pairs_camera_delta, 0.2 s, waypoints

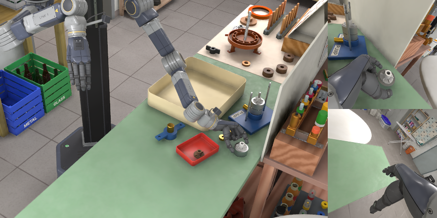R -269 -112 1491, -5 77 64, 21 63 -75, 96, tips 15 -12 123, 21 106 124, 4 106 125, -13 107 122, -28 104 102. L 310 149 1787, 45 89 -3, -77 37 -51, 47, tips 15 -5 124, 15 -89 125, 6 -44 74, -10 -40 66, -21 -39 59. Base. Camera 1268, 5 -77 -64

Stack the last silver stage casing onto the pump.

R: position x=+0 y=+0 z=+0 rotation rx=-0.1 ry=+0.0 rz=-0.1 thumb thumb_x=+0 thumb_y=+0 thumb_z=+0 | L: position x=+4 y=+7 z=+0 grip=+1 thumb thumb_x=-1 thumb_y=+1 thumb_z=-1 index index_x=+0 index_y=+0 index_z=+0 middle middle_x=+0 middle_y=+0 middle_z=+0 ring ring_x=+0 ring_y=+0 ring_z=+0 little little_x=+1 little_y=+0 little_z=+0 | base forward=+0 left=+0 turn_left=+0.0
